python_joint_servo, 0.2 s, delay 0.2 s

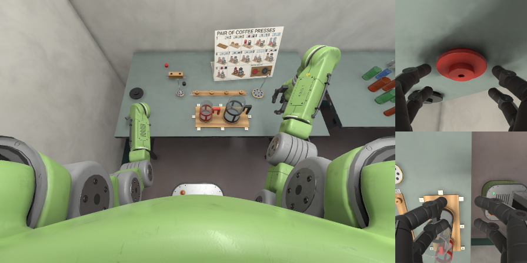R joints 24 -11 86 35 125 142 -79, 484 -374 261, 0 0 -100, -100 0 0, 37, tips 18 -26 146, 18 27 146, -18 27 146, -18 -27 146. L joints 10 8 4 75 138 68 113, 570 372 31, 40 41 -82, -71 71 1, 84, tips 18 50 147, 18 -50 147, -18 -50 147, -18 50 147. Torso joints 832. Base. Head 0 66. Camera 94 0 856, 40 0 -91, 0 -100 0
right.servo_j([0.417, -0.198, 1.498, 0.619, 2.183, 2.475, -1.379])
right.gripper.move(0.037)
right.move_thumb(0.018, -0.026, 0.146)
right.move_index(0.018, 0.027, 0.146)
right.move_middle(-0.018, 0.027, 0.146)
right.move_ring(-0.018, -0.027, 0.146)
left.servo_j([0.183, 0.131, 0.070, 1.301, 2.414, 1.192, 1.971])
left.gripper.move(0.084)
left.move_thumb(0.018, 0.050, 0.147)
left.move_index(0.018, -0.050, 0.147)
left.move_middle(-0.018, -0.050, 0.147)
left.move_ring(-0.018, 0.050, 0.147)
torso.move(0.832)
base.move(0.000, 0.000, 0.000)
head.move(0.000, 1.152)

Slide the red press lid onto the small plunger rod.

right.move_middle(-0.018, 0.027, 0.147)
left.servo_j([0.186, 0.141, 0.060, 1.281, 2.420, 1.165, 1.986])
left.gripper.move(0.085)
left.move_middle(-0.018, -0.051, 0.147)
head.move(0.001, 1.150)
